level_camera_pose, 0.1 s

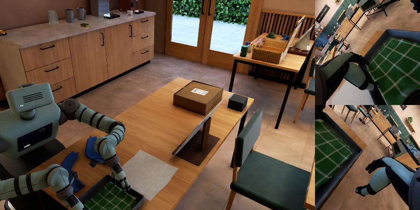R -290 905 649, 0 100 0, 77 0 -64, 53, tips 12 6 104, 18 72 105, 4 73 105. L -151 906 812, 0 100 0, -77 0 64, 54, tips 13 -6 104, 18 -73 106, 3 -72 105. Base. Camera 968, 1 50 87, 100 -2 0
R428726412500600500577500436053t500500500i500500500m500500500 L462727453500600500423500564054t500500500i500500500m500500500 B500500500

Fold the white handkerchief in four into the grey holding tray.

R428726412500600500577500436054 Li500499500 B498553513
